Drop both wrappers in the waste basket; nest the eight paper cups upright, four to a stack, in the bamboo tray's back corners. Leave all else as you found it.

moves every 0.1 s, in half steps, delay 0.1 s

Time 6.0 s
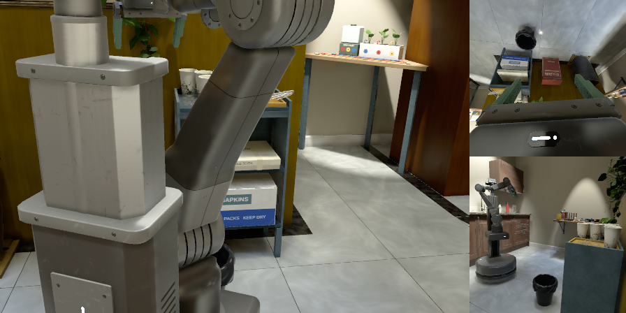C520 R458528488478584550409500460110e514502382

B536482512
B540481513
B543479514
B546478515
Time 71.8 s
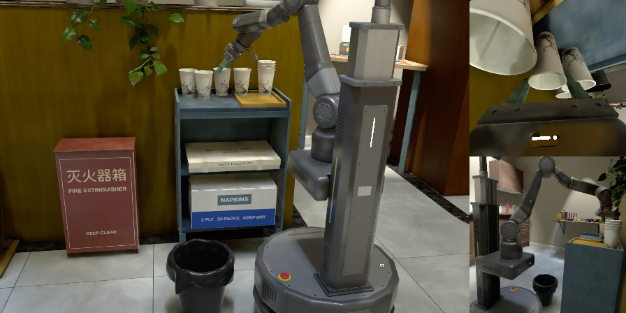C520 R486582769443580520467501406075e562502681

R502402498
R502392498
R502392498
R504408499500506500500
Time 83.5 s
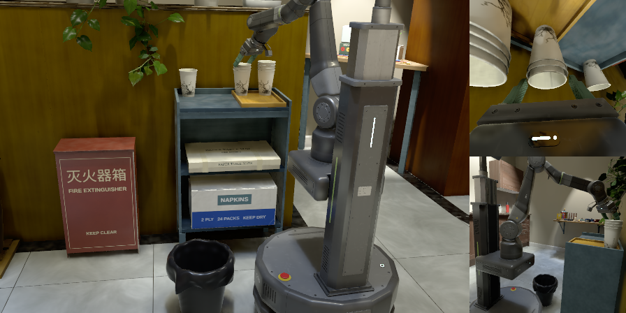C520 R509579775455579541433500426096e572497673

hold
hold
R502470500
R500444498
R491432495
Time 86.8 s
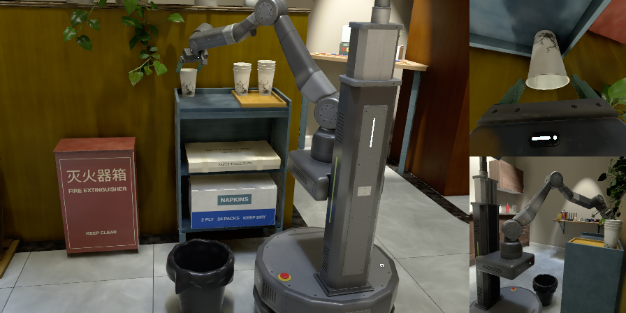C520 R447588767464577553417500444097e535515679

R502498500500500500478
hold
R502496498
hold
hold
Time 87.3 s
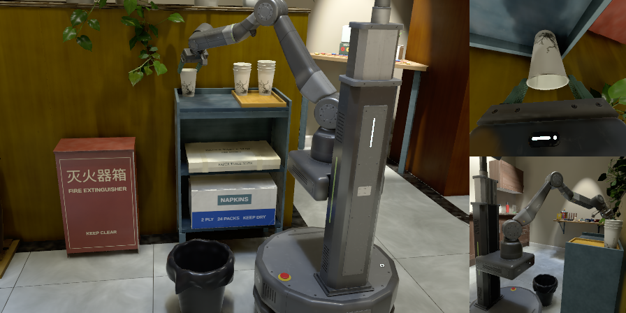C520 R447588767464577553417500444081e534515679

R502494500
R502486500
R504464499
R504440497
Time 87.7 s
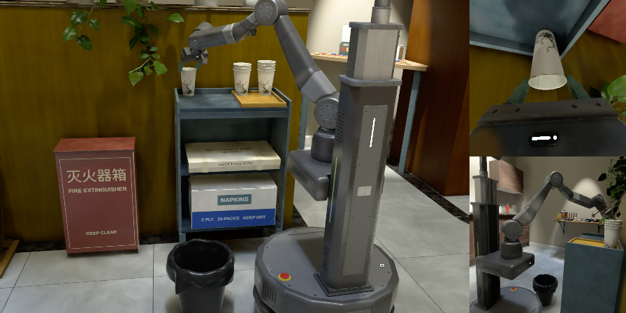C520 R447586767464577553417500444076e535515678

R508416499
R516404500
R541406502500498500500
R567422502500496500500
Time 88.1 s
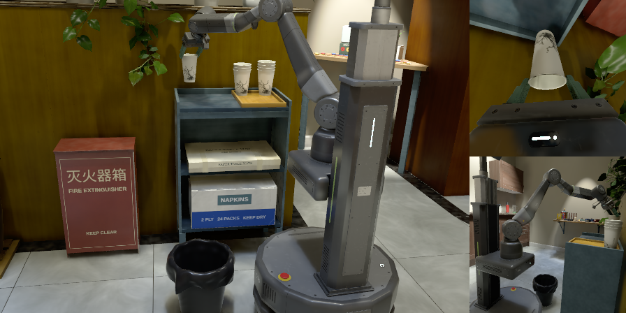C520 R449568767464577553417500444075e538512677

R587438503500496500500
R596452504500496500500
R598458505500496500500
R600460505500496500500
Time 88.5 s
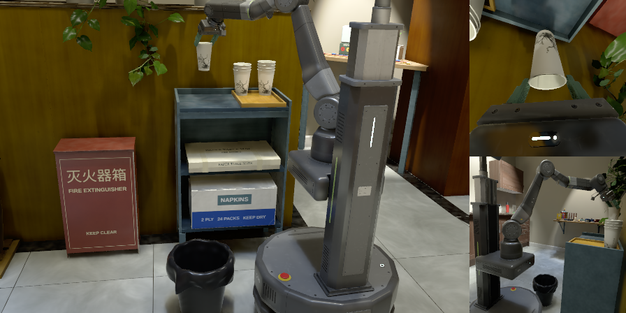C520 R468556768462577552419500441075e552503673

R600460505500496500500
R596462504500496500500
R579468502
R557476502500498498500
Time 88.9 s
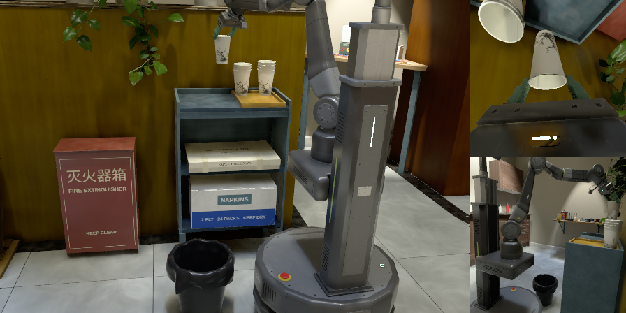C520 R488548770460577551421500439075e566497667

R531488501
hold
hold
hold
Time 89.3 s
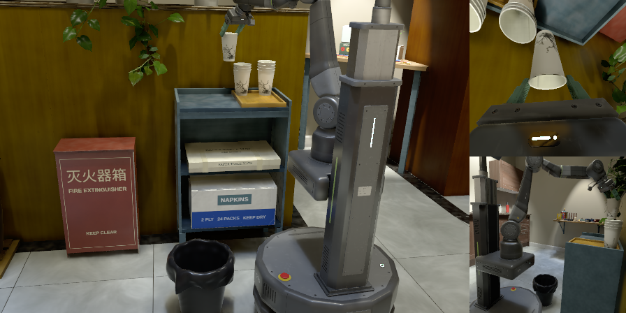C520 R493546770461577550422500438075e571495666

R502498498
hold
R517498504
R542498512
R563504517
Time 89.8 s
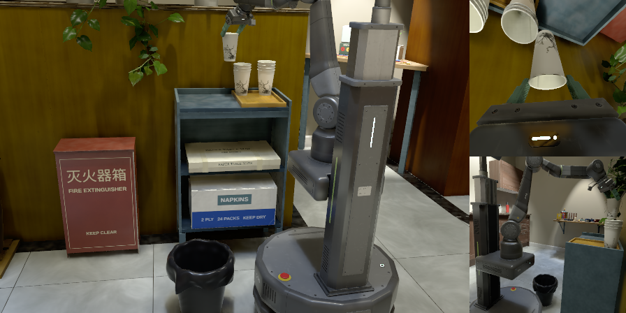C520 R496546771461577550422500438075e571495666

R572516520
R561538517
R536562509
R514580502500500500500
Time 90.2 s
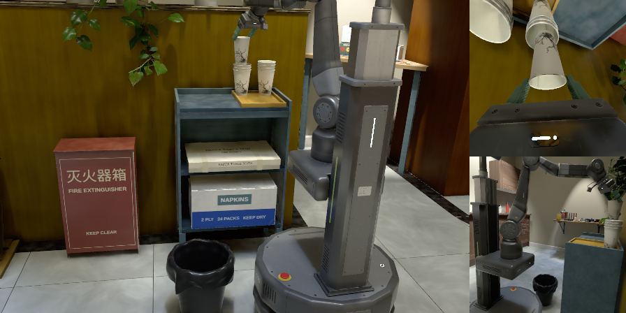C520 R509554775460577550422500438075e576494665

R504586499
R502578500
R502560498
R502544498
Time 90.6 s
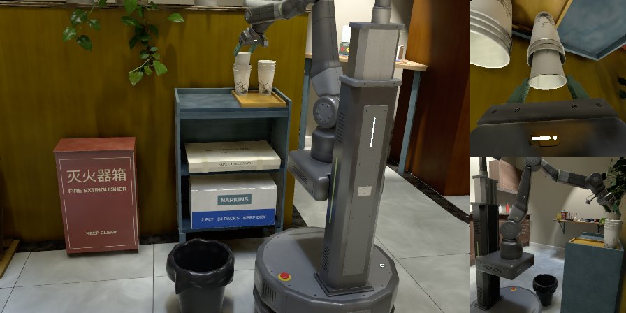C520 R509569775460577550422500438075e574495667

R502536498
R500528498500500500522
hold
R502500498
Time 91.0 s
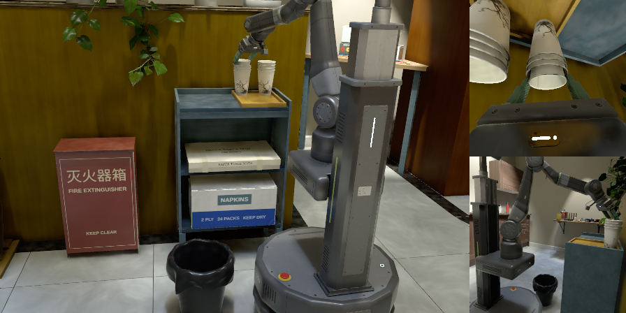C520 R509576775460577550422500438077e573496670

hold
hold
hold
hold
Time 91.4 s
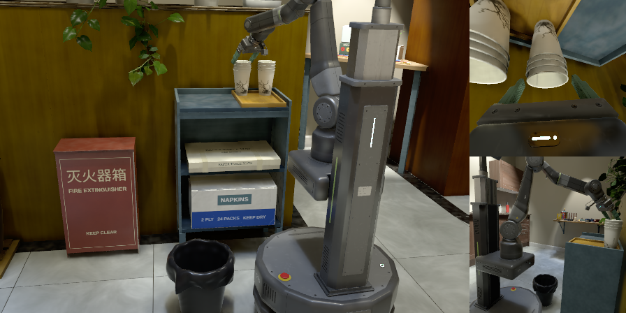C520 R509576775460577550422500438097e573496670

hold
R501474496
R504450489500500500513
R509442466
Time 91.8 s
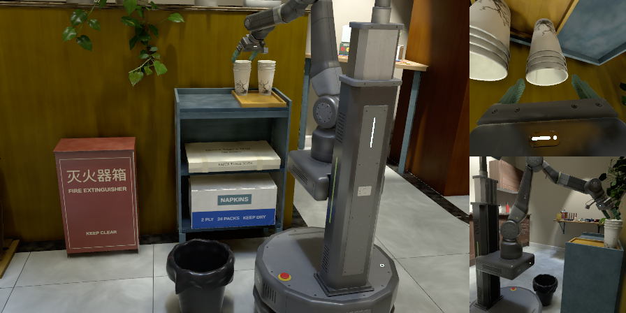C520 R509573774460577550422500438097e573495669

R511448442
R514452421
R515460413
R517464410
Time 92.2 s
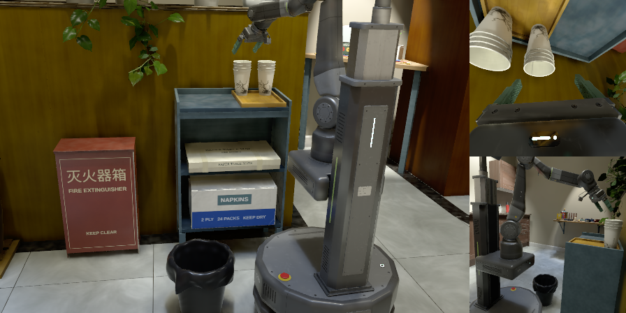C520 R512562761460577550422500438110e580492658

R517466414
R514472429
R511482450
R504492475
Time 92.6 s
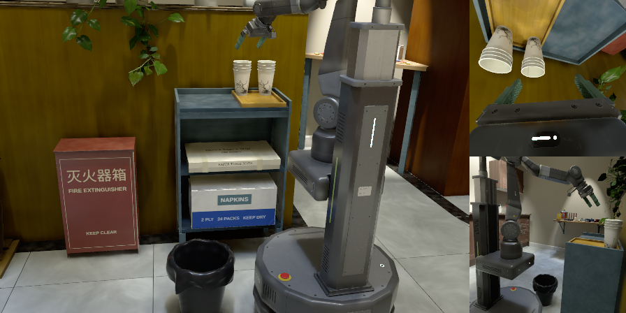C520 R515555745460577551421500438110e592490645

hold
R500500500
hold
hold
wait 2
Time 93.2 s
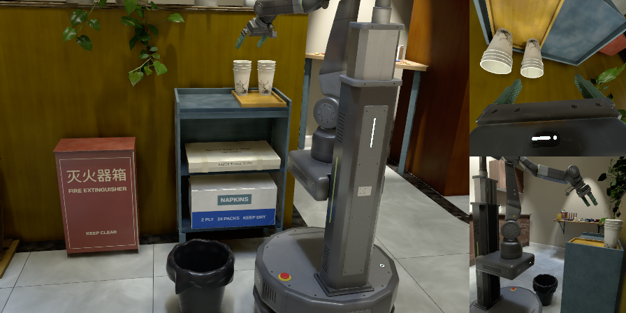C520 R515555743460577550422500438110e594490643

R500500502
hold
hold
hold
hold
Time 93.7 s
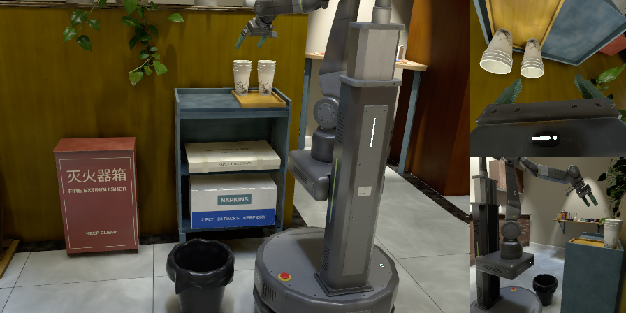C520 R515555743460577550422500438110e594490643

hold
hold
hold
hold
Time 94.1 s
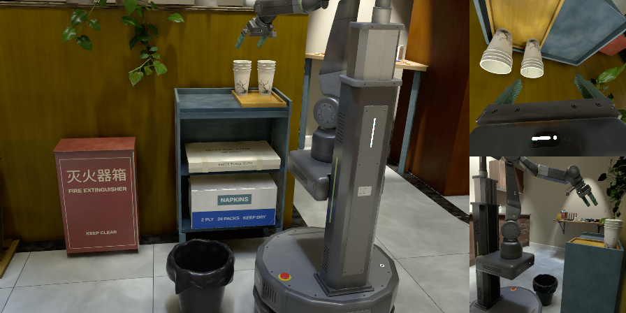C520 R515555743460577550422500438110e594490643

hold
hold
hold
hold
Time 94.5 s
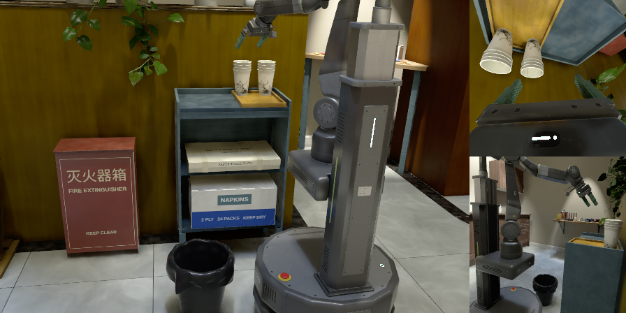C520 R515555743460577550422500438110e594490643

done
